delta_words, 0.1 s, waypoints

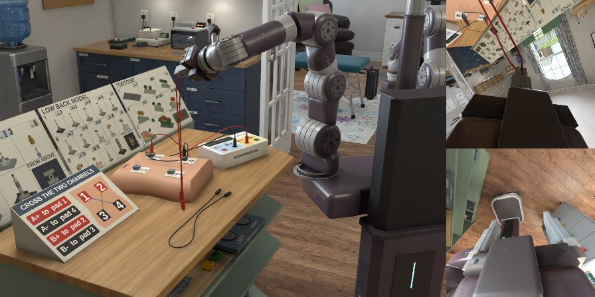R 614 546 1825, 0 100 0, 97 0 24, 94. L -117 310 1440, -62 37 69, -73 -59 -35, 2. Base. Camera 1600, 0 35 94, 100 0 0

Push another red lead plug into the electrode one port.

R right 0 L left 7 down 13 near 5 close 2 B500500500
